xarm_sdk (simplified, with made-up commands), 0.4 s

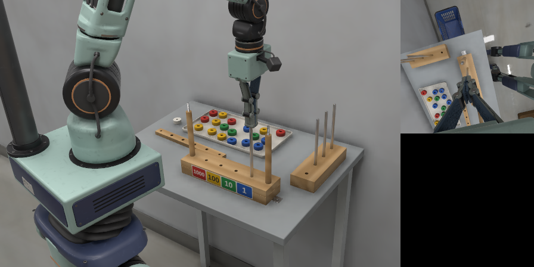R 394 -70 214, 0 0 -100, -98 -17 0, 0. Base. Camera -379 -819 781, 55 68 -49, 75 -66 -7
arm.set_servo_cartesian([394.3, -70.4, 213.9, -179.9, -0.2, -80.0])
arm.set_gripper_position(0)
base.move(0.0, 0.0, 0.0)

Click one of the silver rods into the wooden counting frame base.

arm.set_servo_cartesian([396.9, -71.7, 238.6, -180.1, -0.1, -80.0])
base.move(0.0, -0.2, 0.0)
